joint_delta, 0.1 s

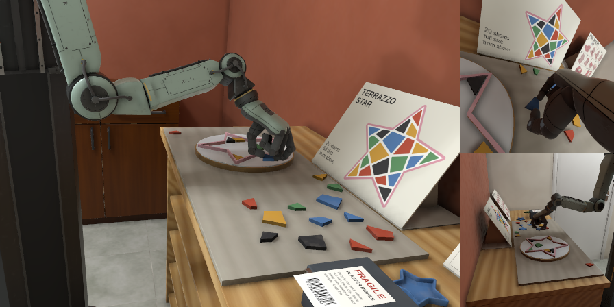R joints -65 5 101 -28 -81 47, 366 429 67, 1 -1 -100, 96 28 1, 13, tips 23 33 129, 23 77 131, 8 54 76, -13 51 68. Torso joints 784. Base. Camera 854 -368 409, -58 74 -34, 77 63 7

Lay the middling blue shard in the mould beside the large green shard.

R423563418454449632487t500504499i500496498m500500500r500500500
